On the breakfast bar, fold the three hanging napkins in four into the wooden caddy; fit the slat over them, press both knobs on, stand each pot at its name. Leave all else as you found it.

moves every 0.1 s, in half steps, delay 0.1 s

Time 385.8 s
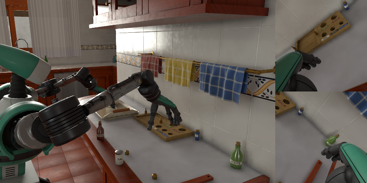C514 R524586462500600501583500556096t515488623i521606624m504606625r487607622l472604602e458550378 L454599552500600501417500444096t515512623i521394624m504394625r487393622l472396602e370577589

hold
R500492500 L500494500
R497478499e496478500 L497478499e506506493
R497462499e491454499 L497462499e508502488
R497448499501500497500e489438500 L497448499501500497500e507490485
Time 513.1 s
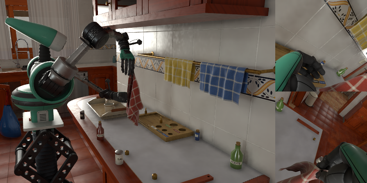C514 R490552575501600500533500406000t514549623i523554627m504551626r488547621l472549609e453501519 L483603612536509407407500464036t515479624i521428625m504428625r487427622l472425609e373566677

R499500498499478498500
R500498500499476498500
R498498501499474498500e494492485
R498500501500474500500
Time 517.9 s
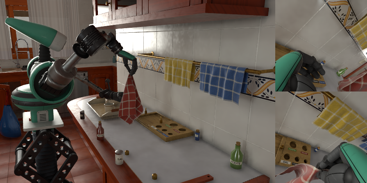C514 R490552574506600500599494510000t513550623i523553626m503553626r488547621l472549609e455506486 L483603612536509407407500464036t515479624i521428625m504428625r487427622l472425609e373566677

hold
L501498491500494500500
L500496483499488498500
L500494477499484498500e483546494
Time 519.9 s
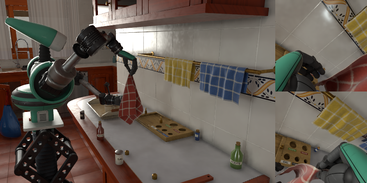C514 R490552574506600500599494510000t513550623i523553626m503553626r488547621l472549609e455506486 L493602589559509419419502441038t515480624i521427625m504427625r487426622l472425609e388576669

L500500500
hold
hold
hold
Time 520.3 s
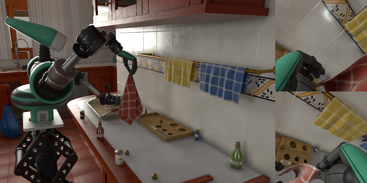C514 R490552574506600500599494510000t513550623i523553626m503553626r488547621l472549609e455506486 L494602589559509420419502441038t515480624i521427625m504427625r487426622l472425609e389576668

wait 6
Lt500498500m500501500r500502500l500502500
Lt500495500i500504500m500505500r500506500l500505500
Lt500495500l500506500
Lt500495500m500505500r500506500l500505500
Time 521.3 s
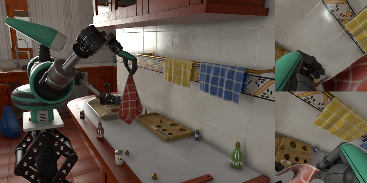C514 R490552574506600500599494510000t513550623i523553626m503553626r488547621l472549609e455506486 L494602589559509420419502441033t515477624i521429625m504430625r487430622l472428609e389576668

Lt500495500i500503500m500505500r500506500l500505500
Lt500496500i500503500m500505500r500506500l500505500
Lt500496500i500503500m500505500r500506500l500505500
Lt500496500i500503500m500505500r500506500l500505500
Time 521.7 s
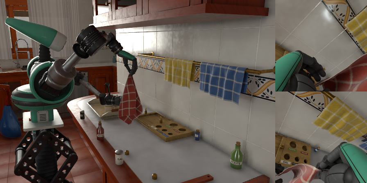C514 R490552574506600500599494510000t513550623i523553626m503553626r488547621l472549609e455506486 L494602589559509420419502441022t515471624i521433625m504436625r487437622l472434609e389576668

Lt500496500i500503500m500505500r500506500l500505500
Lt500495500i500503500m500505500r500506500l501505500
Lt500495500i500504500m500505500r500506500l501505500
Lt500495500m500505500r500506500l500505500
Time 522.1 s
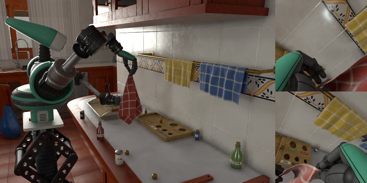C514 R490552574506600500599494510000t513550623i523553626m503553626r488547621l472549609e455506486 L494602589559509420419502441012t515466625i521436625m504442625r487445622l472441609e389576668

Lt500495500i500504500m500505500r500506499l500505500
Lt500495500i500504500m500505500r500506499l500505500
Lt500495500i500504500m500505500l500505500
Lt500494500i500504500m500505500l500505500
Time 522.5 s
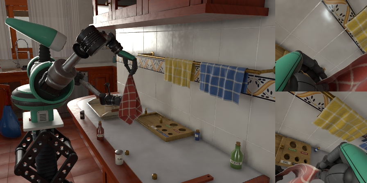C514 R490552574506600500599494510000t513550623i523553626m503553626r488547621l472549609e455506486 L494602589559509420419502441001t515460625i521441625m504448625r487452621l472447609e389576668

Lt500494500i500504501m500505500
Lt500494499i500504500
Li500506500
Lt499497499i500508499
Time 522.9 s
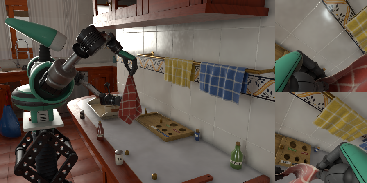C514 R490552574506600500599494510000t513550623i523553626m503553626r488547621l472549609e455506486 L494602589559509420419502441000t516459626i521444626m504450627r487453621l472451609e389576668

Li500508498
Lt500492497m500504498
Lt502475491i499513495m501508496
Lt504460481i498519491m501511494
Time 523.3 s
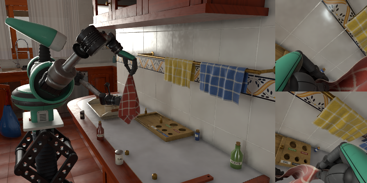C514 R490552574506600500599494510000t513550623i523553626m503553626r488547621l472549609e455506486 L494602589559509420419502441000t515462626i521449626m504452626r487453621l472451609e389576668

Lt505455476i497522489m502512493
hold
Li497524488
hold
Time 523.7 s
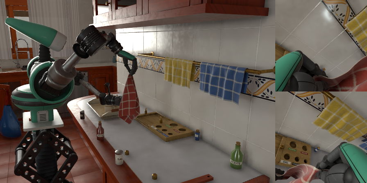C514 R490552574506600500599494510000t513550623i523553626m503553626r488547621l472549609e455506486 L494602589559509420419502441000t516458625i522446627m503454625r487453621l472451609e389576668

hold
hold
hold
hold
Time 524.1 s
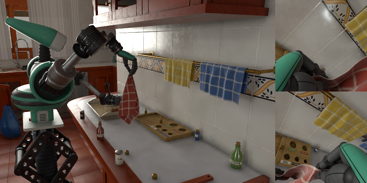C514 R490552574506600500599494510000t513550623i523553626m503553626r488547621l472549609e455506486 L494602589559509420419502441000t515457625i522446627m503455625r487453621l472451609e389576668

hold
hold
hold
hold
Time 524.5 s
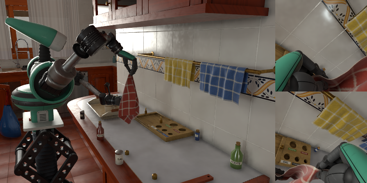C514 R490552574506600500599494510000t513550623i523553626m503553626r488547621l472549609e455506486 L494602589559509420419502441000t515457625i522446627m503455625r487453621l472451609e389576668

hold
R502500499500498500500 L500496504498506501500
R501500497500494500500 L497494510498514501500
R502500495500492500500 L493490522501524502500
R502500495500488500500 L491486527501532502500
